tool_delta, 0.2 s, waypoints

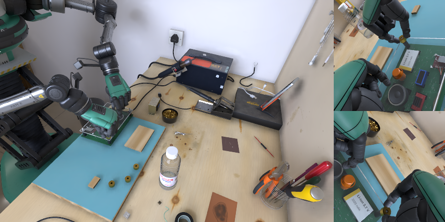R -160 495 455, 0 100 -1, 99 0 12, 4, tips 9 32 124, 16 56 125, 7 45 63, -10 43 56, -22 42 51. L -160 497 588, 0 100 0, -55 0 84, 32, tips 15 -15 124, 15 -80 125, 6 -43 74, -10 -40 66, -22 -39 60. Base. Camera 558, 5 64 77, 100 -7 0

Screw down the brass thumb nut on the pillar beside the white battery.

R497500502500500521496t513528488i504477489m500500500r500500500l501499501 L499501508499500500503t498502501i500499501m500500499r500500500l501501499 B500500500
